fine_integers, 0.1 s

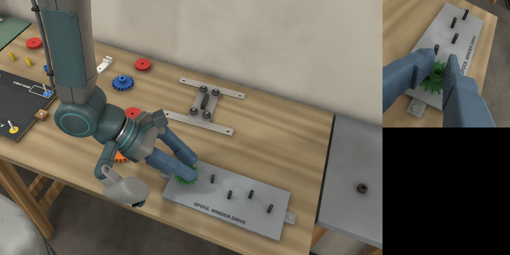R 420 -191 64, 29 -75 -60, -93 -36 0, 17. Camera 84 -362 685, 55 29 -78, 51 -86 4
42049,-19095,6373,20078,-13746,9982,1713

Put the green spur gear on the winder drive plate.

42042,-19100,5867,20087,-13748,9977,0
